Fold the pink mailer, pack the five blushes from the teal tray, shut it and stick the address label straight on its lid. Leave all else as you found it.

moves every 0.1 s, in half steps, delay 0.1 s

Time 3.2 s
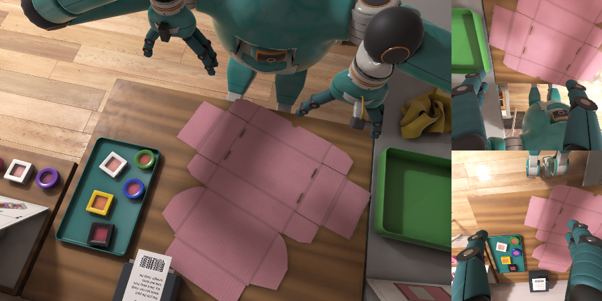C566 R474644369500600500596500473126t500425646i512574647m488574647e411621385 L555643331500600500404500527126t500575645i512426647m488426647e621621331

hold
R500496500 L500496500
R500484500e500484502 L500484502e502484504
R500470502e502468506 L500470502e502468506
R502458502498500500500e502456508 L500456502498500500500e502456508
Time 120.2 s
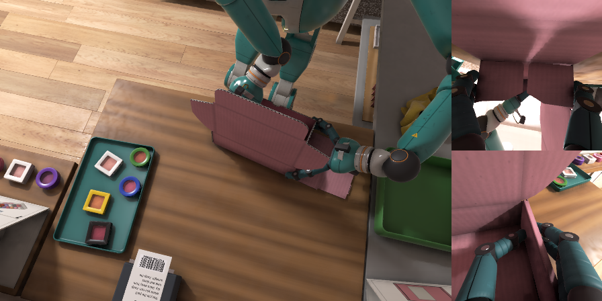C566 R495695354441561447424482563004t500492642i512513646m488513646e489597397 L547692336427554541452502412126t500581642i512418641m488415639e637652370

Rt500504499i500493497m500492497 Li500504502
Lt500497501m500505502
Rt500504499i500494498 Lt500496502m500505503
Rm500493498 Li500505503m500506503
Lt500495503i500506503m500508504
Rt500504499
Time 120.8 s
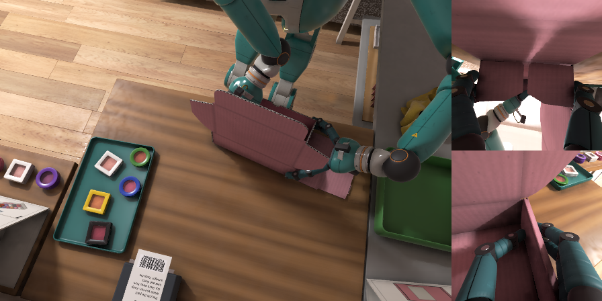C566 R495695354442562447424482562005t500491642i512513646m488513646e489597397 L547692336427554541452502412126t500581642i512418642m488415640e638652370

Lt500496502i500505502m500506503
Rt500503499 Lt500497501i500502501m500503501
R496516501497496497500i500495498 Lt500498501i500501501m500501501
R494514501494490491500 Li500502501
R494512501493488489500 Li500504502m500503502
R496508501494488491500 Li500503501
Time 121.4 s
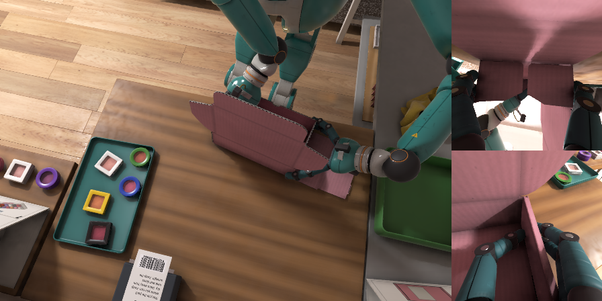C566 R495696354446563444421486560005t500490643i512512645m488512646e487596397 L547692336427554541452501412126t500582641i512417641m488414639e638652370

R496508501494486491500 Li500502501m500503501
R496508501493486489500t500505499i500495499 Lt500498501m500502501
R496508501494488491500e490494501
R496512501496492493500e494502500 Li500503501m500503501
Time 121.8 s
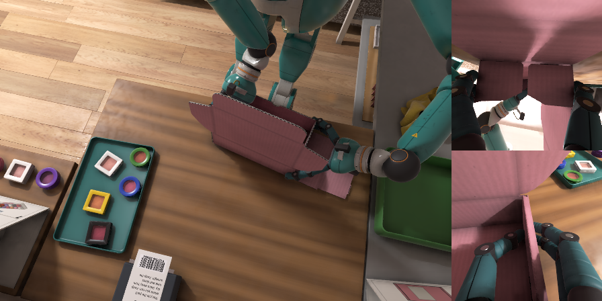C566 R495696354457564436415494552005t500490643i512512645m488512646e483595397 L547692336427554541452501412126t500582641i512417641m488414639e638652370

R498514500497496497500t500506498 Lm500504502
R498516500t500504498m500495498 Lt500497502
Rt500503499i500496499m500495499 Lt500496502i500504502m500506503
Rt500502499i500497499m500495499 Lt500495503i500505503m500507504
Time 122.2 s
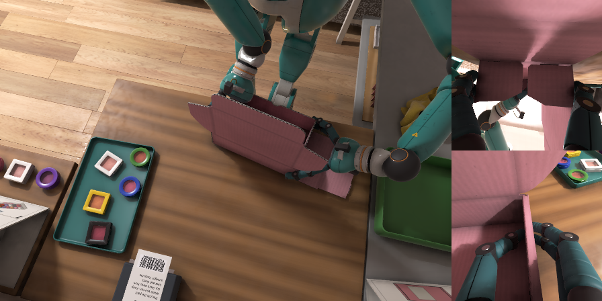C566 R495697354460563433413497549005t500491643i512512646m488513646e483594397 L547692336426554540453501412126t500583641i512417641m488414639e638652370

Lt500495502
Li500504502m500506503
Rm500495498 Lt500496502i500502501m500504502
Ri500497499 Lt500497501m500503501
hold
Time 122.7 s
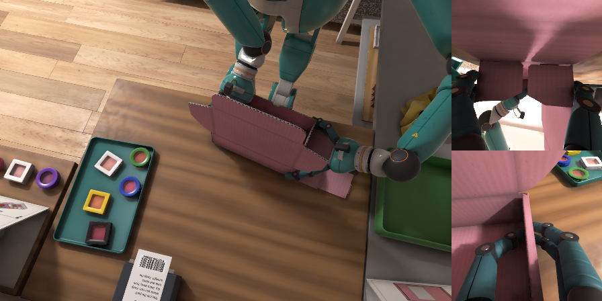C566 R495697354460564434413497550006t500490643i512513646m488513646e482594397 L547692336427554541452501412126t500582641i512417641m488414638e638652370

Lm500503501
Rt500504498i500495498m500494498 Lt500496502i500504502m500506503
Rt500511495i500490496m500488496 Lt500495503i500506503m500509505
Rt500517491i500484494m500483493 Lt500494503m500510505
Rt500517491
Rt500517491i500484494m500483493 Lt500495503i500504502m500507504
Lt500496502m500506503
Li500503501m500505503
R496514501 Lt500497501i500501500m500503501
R496516501 Lt500498501i500500499m500502501
R496518501 Li500501501
R496520501 Lt500496502i500504502m500505503
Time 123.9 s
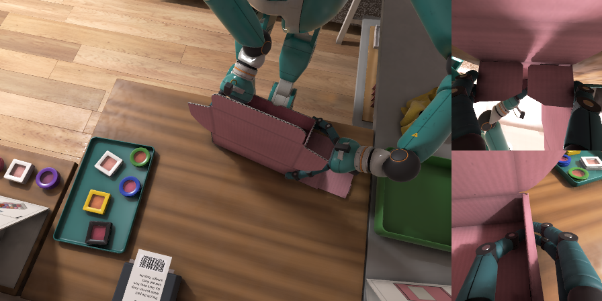C566 R495697354460564434413497550003t500492643i512512646m488512646e482594397 L547692336427554541453501412126t500582641i512417641m488414639e638652370

Lt500495502i500505502m500508504
hold
Lm500507503
Lt500495503i500504502m500508504
Lt500493503i500505503m500511505
Li500506503
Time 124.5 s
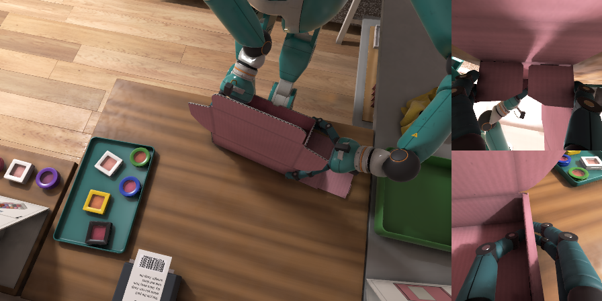C566 R495697354460564434413497550003t500492643i512512646m488512646e482594397 L547692336427554541452502412126t500582641i512418641m488415639e638652370

Li500505503m500510505
Lt500494503i500504502m500509504
R498518500t500512494i500488495m500487495
R500514498498496499500t500504498i500496498m500495498 Lt500495503m500508504
R501510498501496498500t500499500i500501500m500501500 Li500503501m500507503
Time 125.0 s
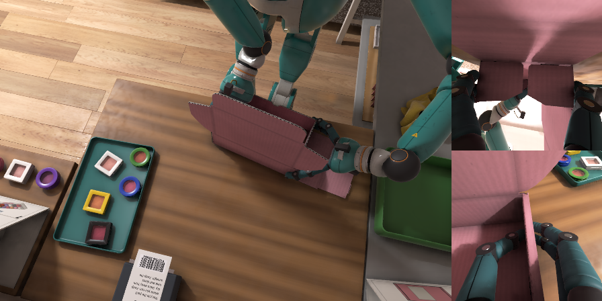C566 R495697354460564435413497550003t500492643i512512646m488512646e482594397 L547692336427554541452502412126t500581641i512418642m488415639e638652370

R503504497503496497500t500498500i500502500m500502500 Lt500496502i500502501m500505503
R505498495503498497500t500496500i500502500m500502500 Lm500504503
R507492494503498495500t500496500i500503499m500503499 Lt500497502i500501501m500504502
R507490494505498495500t500490501i500506499m500506499 Lt500498501m500504502
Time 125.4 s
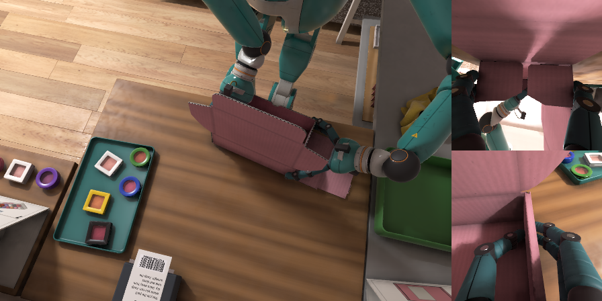C566 R495697354462567436413497549011t500489643i512516647m488517647e481593398 L547692336427554541453501412126t500581642i512417641m488414639e638652370

R505494497t500488502i500505500m500505499 Li500501500m500503501
Rt500488502i500504500 Lt500498501i500500499m500501501
Rt500492502 Lm500501500
Rt500497501m500501500 Li500502501m500503501
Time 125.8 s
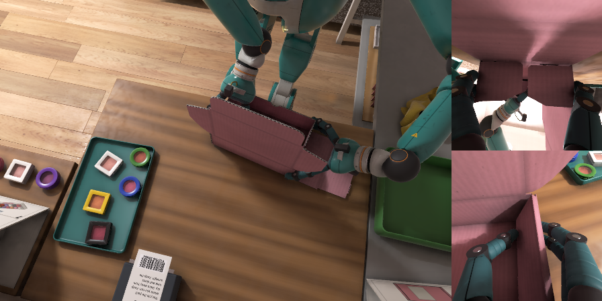C566 R496696353464570438412498548031t500476645i512524647m488524646e480591398 L547692336426554540453501412126t500583641i512417641m488413639e638652370

Rt500507498i500495499m500497499 Lt500496502i500504502m500507503
Rt500513496i500492498m500493498 Lt500494502i500506503m500508504
Rt500511497m500492498 Lt500494503i500506503m500509505
Ri500492498m500492498 Lt500494503i500506503m500509505
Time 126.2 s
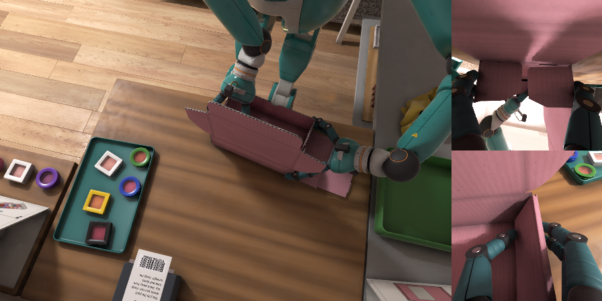C566 R496696353464569438412498548028t500478644i512523646m488523646e480591398 L547692336426554540453501412126t500582641i512418641m488413638e638652370

Ri500492498m500492498 Lt500493503i500508503m500511505
Rm500493499 Li500506503m500510505
Rt500502500i500495499m500495499 Lt500495502m500509504
R502500500500500500500t500500501i500497500m500497500 Lm500508504
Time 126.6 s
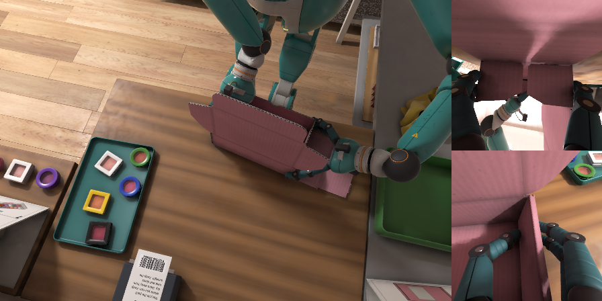C566 R496696353464569438412498548021t500482643i512520646m488520646e480591398 L547692336427554541452502412126t500580642i512420642m488415639e638652370

R500498498499502502500t500499501i500498500m500499500 Lm500507503
R497498495497502503500t500498501i500499500 Lt500497502m500506503
R495498495497502503500t500498501m500499500 Li500504502m500504502
R495498495497502503500t500498501i500500499m500500499 Lt500497501i500502501m500503501
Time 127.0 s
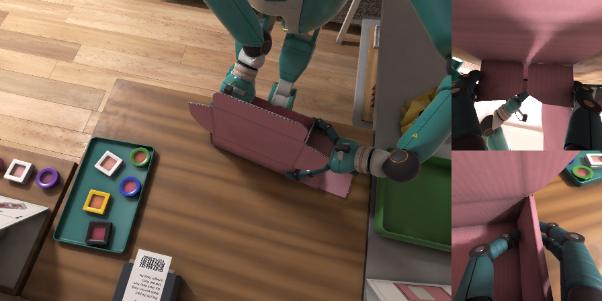C566 R496696353463568437413497549023t500481645i512520646m488521646e480591398 L547692336427554541452502412126t500581642i512421643m488416640e638652370

Rt500498500m500501500 Lt500498501i500501500m500501500
Li500499499m500499500
R498500500i500500501 Li500498499m500501501
Ri500500501m500499500 Lm500504502
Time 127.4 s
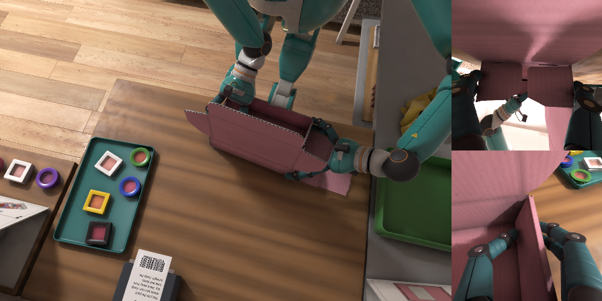C566 R495695352461567436413497550027t500478645i512521646m488522646e481592398 L547692336426554540453502412126t500582641i512422643m488414638e638652370

Rt500504499i500497499m500496499 Lm500504502
R496502501t500511496i500491497m500490497
R494504501499500502500t500519493i500485495m500484495 Lm500502501
R493506504t500520491i500484494m500483493
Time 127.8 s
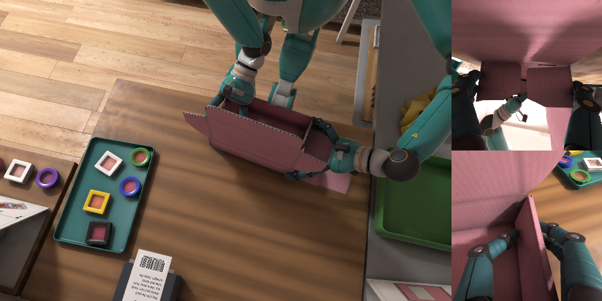C566 R494695352461567436413497550023t500480644i512520646m488520646e480592398 L547692336426554540453502412126t500582642i512420643m488414639e638652370

R495504503t500515494i500485495m500484494 Lm500503502
Ri500488496m500486495 Lm500505502
Rt500507498i500492498m500490497
Rt500506499i500494499m500492498 Lm500504502
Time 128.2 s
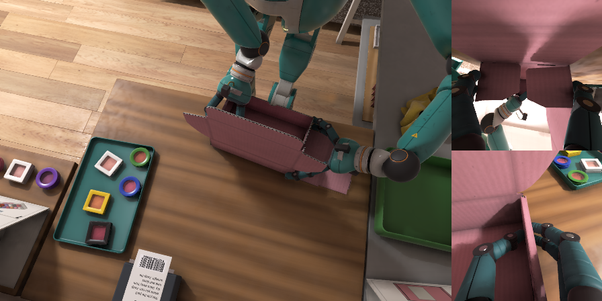C566 R493696353460566436413496550004t500490641i512511644m488512644e480592398 L547692336426554540453501412126t500581642i512420643m488413638e638652370

Rt500508497i500493498m500491497 Lt500497501i500501500m500505503
Rt500511495i500490496m500488495 Lt500497502i500502501m500507504
Rt500512494i500489495m500487495 Lt500497502
Lm500508504
Rt500514494i500487495m500485494 Lt500497501m500506503
Li500499500m500504502
Rt500513494 Lt500498500i500498499m500503501
R500504498t500512494i500488495m500486494 Lt500499501m500502501
R500508498 Lm500503502
R500514500t500511495i500490496m500487495 Lt500497502i500501501m500507504
